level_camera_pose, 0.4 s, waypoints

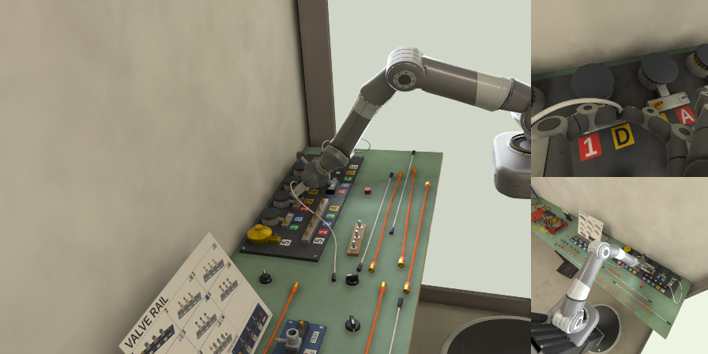R 9 967 1737, -52 72 46, 62 -4 78, 8, tips 0 -17 158, 30 112 167, 0 14 161, -30 111 167. Base. Camera 1019, -6 46 89, 99 12 0
R502742684448572546562496578008t500500500i500500500m500500500r500500500 B500500500

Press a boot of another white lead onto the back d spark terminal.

R509734678448572546562496578043t500481501i500511493m500519499r500511492
